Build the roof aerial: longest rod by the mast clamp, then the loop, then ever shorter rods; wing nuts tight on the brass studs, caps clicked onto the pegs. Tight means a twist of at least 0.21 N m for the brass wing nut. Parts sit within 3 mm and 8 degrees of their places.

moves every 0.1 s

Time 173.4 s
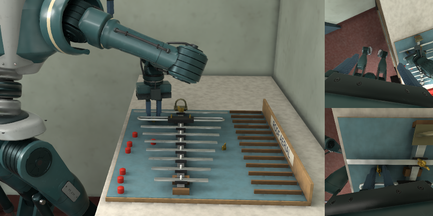C520 R495637591500600500598500517020e517571521 L445561634500600500581500442110e382519674

hold
hold
hold
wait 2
R500497500
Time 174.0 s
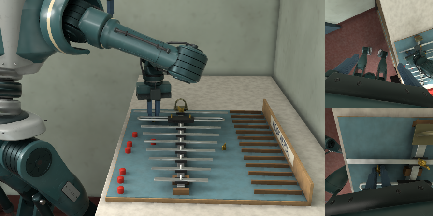C520 R495637591500600500598500517012e517571521 L445561634500600500581500442110e382519674

R500494500
R501489500500497500500
R502485500500492500500
R503482499500484500500
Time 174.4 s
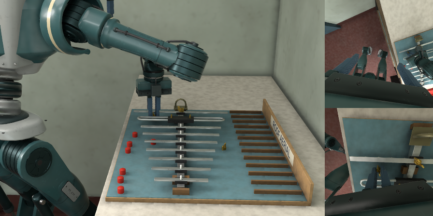C520 R495634591500600500598500520012e517569521 L445561634500600500581500442110e382519674

R504482497500476500500
R505483496500470500500
R506484496500466500500
R507485496500464500500
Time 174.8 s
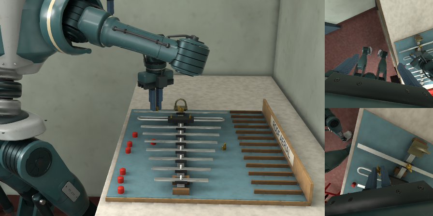C520 R497626590500600500581500559012e518565518 L445561634500600500581500442110e382519674

R507486495500463500500
R507489495500464500500
R506493495500464500500
R506496496500463500500
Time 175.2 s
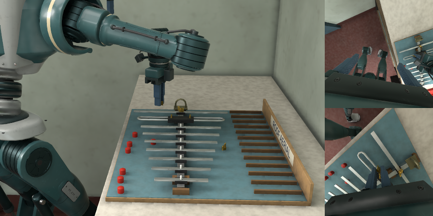C520 R500621588500600500546500589012e518561515 L445561634500600500581500442110e382519674

R506498496500463500500
R506500496500464500500
R506500495500464500500
R506500495500463500500
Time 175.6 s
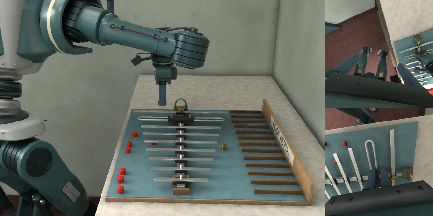C520 R502621586500600500489500599012e517559513 L445561634500600500581500442110e382519674

R507500495500463500500
R506501496500464500500
R506501496500464500500
R507501495500463499500
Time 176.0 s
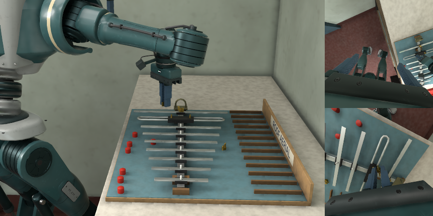C520 R505621584500600500446500584012e517557511 L445561634500600500581500442110e382519674

R507501495500463499500
R507502495500464500500
R507503495500465500500
R506503495500469500500
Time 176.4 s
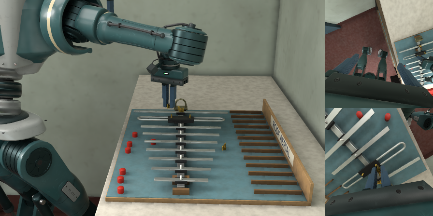C520 R508622582500600500409500541012e516556509 L445561634500600500581500442110e382519674

R505503497500475500500
R503502498500484500500
R502502499500491500500
R501501499500496500500
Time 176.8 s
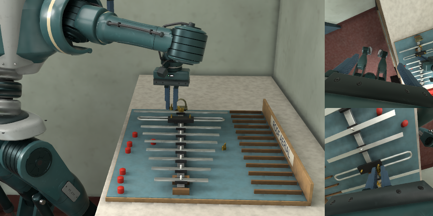C520 R509623581500600500401500515012e515555508 L445561634500600500581500442110e382519674

hold
R500500500
hold
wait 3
R500501500500498500500
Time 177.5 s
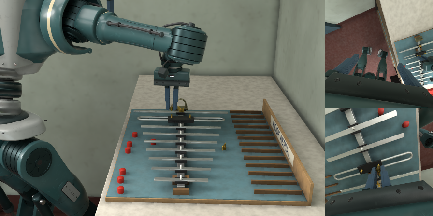C520 R509623581500600500401500514012e515555508 L445561634500600500581500442110e382519674

R500503500500495500500
R500505500500494500500
R500505501500494500500
R500505501500495500500
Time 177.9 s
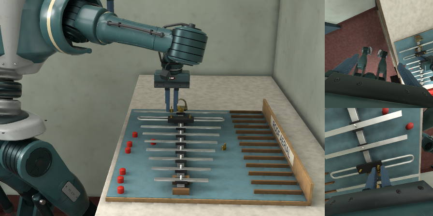C520 R509625581500600500400500506012e516556508 L445561634500600500581500442110e382519674

R499506500
R499506500
R500506500
R500505500
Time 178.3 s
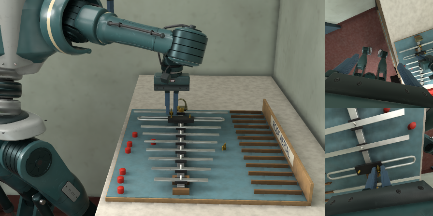C520 R509627581500600500400500505012e516557508 L445561634500600500581500442110e382519674

R500505500
R500506500
R500506500
R499504500
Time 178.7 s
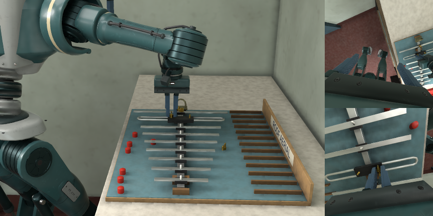C520 R509629581500600500400500505012e516557509 L445561634500600500581500442110e382519674

R500500500
hold
hold
hold
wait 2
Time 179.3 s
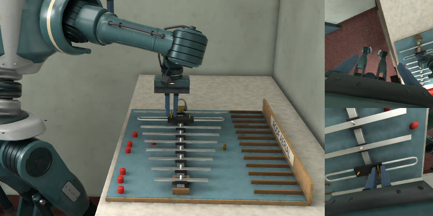C520 R509629581500600500400500505012e516557509 L445561634500600500581500442110e382519674

R500500500500516499500
R500500500500533499500
R500500500500548500500
R500500500500556500500
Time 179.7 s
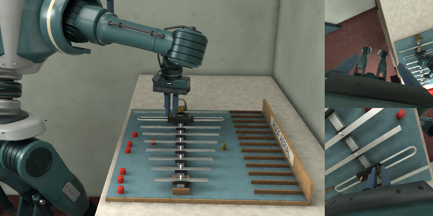C520 R509629581500600500406500534012e516557509 L445561634500600500581500442110e382519674

R500501500499561500500
R500501500499562500500
R500501500500562500500
R500501500500562500500
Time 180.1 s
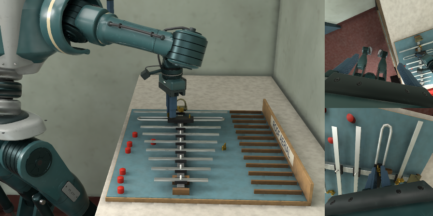C520 R509629581500600500476501597012e515558509 L445561634500600500581500442110e382519674

R500501500500562500500
R500501500500562500500
R500501500500562500500
R500501500500562501500
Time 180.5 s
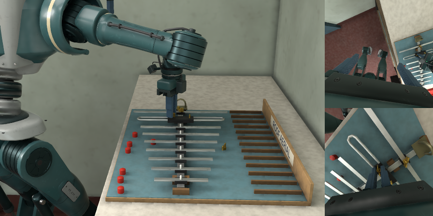C520 R509629581500600500560500580012e515559508 L445561634500600500581500442110e382519674

R500501500500562501500
R500501500499562500500
R499501500499562500500e501498501
R499501500500562500500
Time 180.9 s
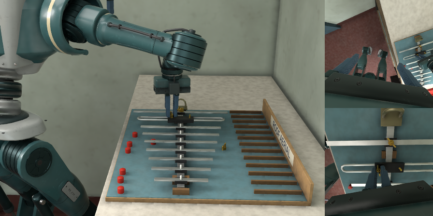C520 R509629581500600500600500504012e515559508 L445561634500600500581500442110e382519674

R499501500500562500500
R499501500500562501500
R499501500500562501500
R499501500500563501500
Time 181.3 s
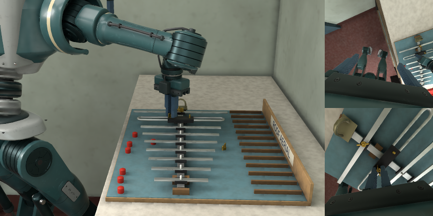C520 R509629581500600500566500425012e515559508 L445561634500600500581500442110e382519674

R499501500500562500500
R499501500500562500500
R500501500500562501500
R500501500500562501500
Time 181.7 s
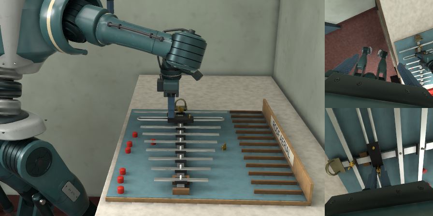C520 R509629581501600501495501400012e515559508 L445561634500600500581500442110e382519674

R500501500499562501500
R500501500499561501500
R500501500500554501500
R499501500500543500500
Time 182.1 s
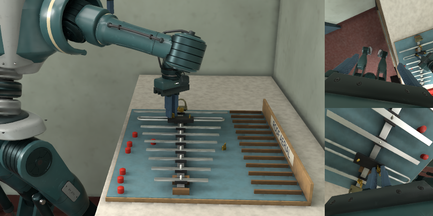C520 R509629581500600500415500447012e515560508 L445561634500600500581500442110e382519674

R499501500500525500500
hold
hold
hold
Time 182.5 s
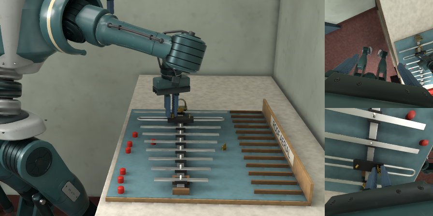C520 R509629581501600500406501466012e515560508 L445561634500600500581500442110e382519674

R500501500500484501522
R500500500500467501500e501497501
R500499500500452500500
R500499500500444499500
